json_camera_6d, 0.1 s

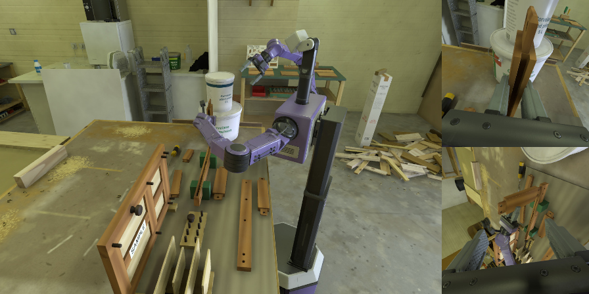R 143 -386 1431, -70 71 9, 63 54 55, 94. L -64 -152 1421, 10 -18 98, 99 5 -9, 24. Base. Camera 866, 0 -86 -51
{"right": {"position": [0.143, -0.386, 1.431], "rotation": [-0.344, -0.446, 0.827, 0.630, 0.543, 0.555], "gripper": 0.094}, "left": {"position": [-0.064, -0.152, 1.421], "rotation": [0.033, -0.983, -0.181, 0.995, 0.051, -0.091], "gripper": 0.024}, "base": [0.000, 0.000, 0.000]}

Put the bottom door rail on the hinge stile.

{"right": {"position": [0.144, -0.386, 1.431], "rotation": [-0.344, -0.446, 0.826, 0.630, 0.543, 0.555], "gripper": 0.094}, "left": {"position": [-0.063, -0.147, 1.424], "rotation": [0.034, -0.982, -0.187, 0.994, 0.051, -0.091], "gripper": 0.000}, "base": [0.000, 0.000, -0.001]}
